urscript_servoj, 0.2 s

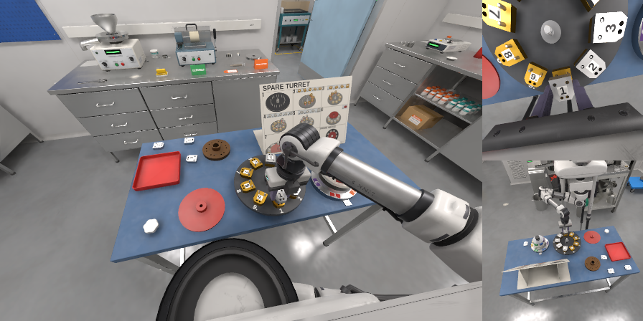R joints 107 101 -79 141 -74 88 30, 485 -172 92, -1 1 -100, 6 -100 -1, 38. Torso joints 613. Base. Head -9 49. Camera 247 -12 552, 65 -10 -75, -15 -99 0
servoj([1.8732, 1.7630, -1.3861, 2.4526, -1.2988, 1.5398, 0.5292])
rq_move(167)
set_torso([0.613])
set_base([0.000, 0.000, 0.0000])
set_head([-0.1488, 0.8505])

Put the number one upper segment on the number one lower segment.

servoj([1.8740, 1.7570, -1.3985, 2.4532, -1.3174, 1.5314, 0.5272])
rq_move(190)
